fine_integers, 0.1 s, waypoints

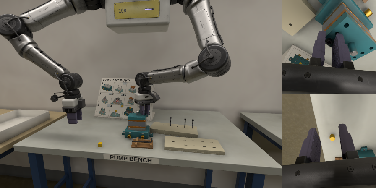R 219 -272 990, 0 0 -100, -100 -8 0, 34. L 72 34 986, 0 0 -100, 49 -87 0, 16. Base. Camera 817 111 1240, -97 -13 -21, -13 99 -1
21929,-27159,98995,23101,-21277,-2,3387,7159,3401,98622,-30383,-7969,-78,1550,0,0,0

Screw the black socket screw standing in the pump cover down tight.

21848,-27066,99077,22971,-21399,3,3387,7216,3341,98585,-30352,-8084,-61,1852,-1,-3,-2
